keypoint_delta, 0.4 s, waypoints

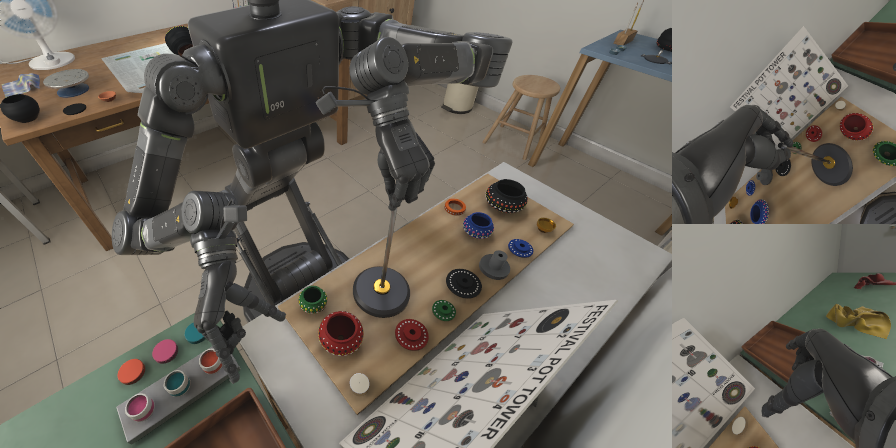R -127 522 237, 64 67 -38, -51 0 -86, 68, tips 15 -9 124, 15 103 125, 6 44 74, -10 40 66, -21 39 59. L 100 428 458, 0 100 0, -46 0 89, 0, tips 10 -40 124, 21 -53 126, 7 -45 69, -10 -41 62, -22 -41 56. Base. Camera 1515, 0 73 68, 100 1 0

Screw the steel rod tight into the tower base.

R501500500497500496502500504t500500500i500499500m500500500r500500500l500500500 L502501500498499503502499495t500506499i500493500m500500500r500500499l500500500 B500500500
